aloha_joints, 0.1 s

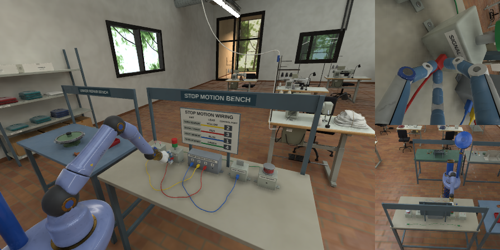R joints 3 51 -1 99 -3 -20 63, 730 -48 909, 78 -5 -63, 27 -88 40, 12, tips 0 -9 148, 18 10 146, -10 6 148. Torso joints 581. Base. Camera -165 -641 1604, 83 41 -37, 42 -91 -5
[0.058, 0.882, -0.023, 1.729, -0.058, -0.357, 1.096, 0.08, 0.000, -0.009, 0.148, 0.018, 0.010, 0.146, -0.010, 0.006, 0.148, 0.581, 0.000, 0.000, 0.000]

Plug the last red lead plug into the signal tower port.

[0.059, 0.901, -0.024, 1.695, -0.054, -0.357, 1.097, 0.05, 0.000, 0.006, 0.141, 0.018, 0.010, 0.146, 0.005, 0.007, 0.143, 0.581, 0.000, 0.000, 0.000]
